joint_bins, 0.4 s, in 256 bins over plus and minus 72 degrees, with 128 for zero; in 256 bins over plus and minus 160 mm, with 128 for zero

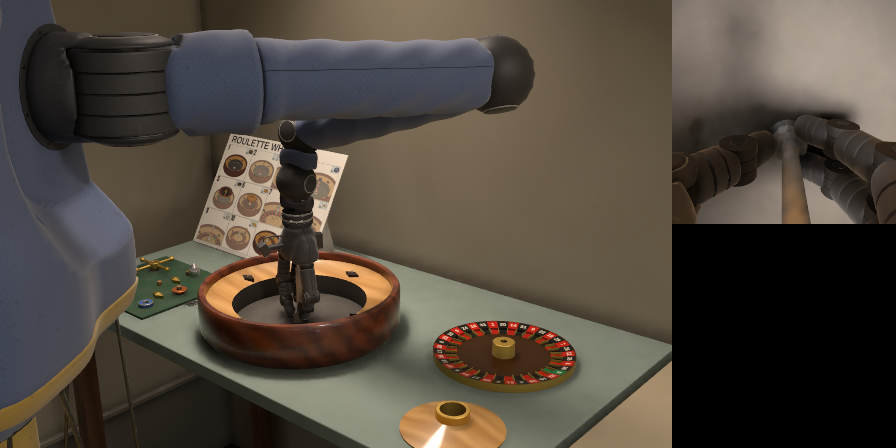R joints 88 55 -109 121 -72 -12 117, 590 -306 34, 0 1 -100, 79 61 1, 12, tips 0 -17 175, 15 17 177, -15 19 177. Torso joints 757. Base. Camera -903 -731 716, 93 22 -31, 22 -98 -3

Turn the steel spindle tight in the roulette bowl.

126 128 130 129 127 126 182 1 128 129 128 128 128 128 128 126 127 128 128 128 128
